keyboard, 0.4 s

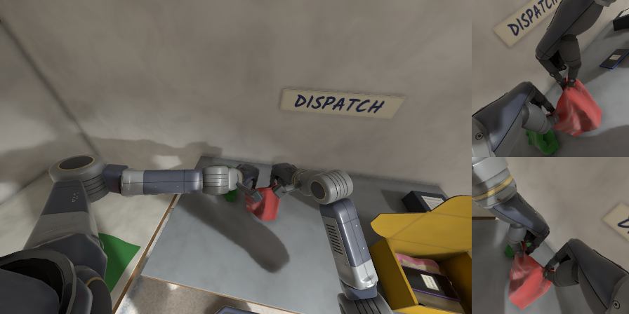R 132 480 378, -16 97 18, -28 -22 93, 0, tips 15 38 125, 16 53 126, 6 45 62, -10 43 56, -22 42 51. L 61 505 389, 18 97 15, -56 22 -80, 0, tips 17 -33 124, 17 -50 125, 7 -45 63, -10 -42 56, -22 -42 51. Base. Head 10 42. Camera 686, 0 67 74, 100 0 0

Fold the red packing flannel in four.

R> a6 f43 s31 k4 j1 L> a4 f40 s23 k5 j1
